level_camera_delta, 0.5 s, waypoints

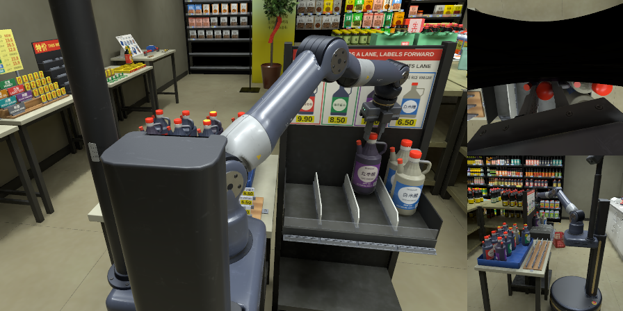R 462 408 973, -2 98 20, 100 0 10, 29. Base. Camera 642, -1 44 90, 100 2 0

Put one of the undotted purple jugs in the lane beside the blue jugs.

R500520500500500500471
